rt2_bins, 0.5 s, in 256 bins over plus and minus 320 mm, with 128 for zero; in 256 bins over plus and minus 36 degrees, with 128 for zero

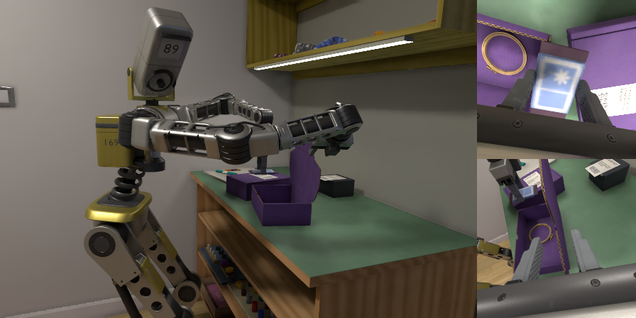R 583 -120 250, -10 84 -53, 99 11 -2, 40. L 428 164 131, 0 1 -100, -14 99 1, 58. Base. Camera 325 -1144 400, 1 99 -17, 100 0 2

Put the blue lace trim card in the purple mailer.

0 128 128 128 128 128 128 162 141 73 124 128 130 122 124 128 128 128
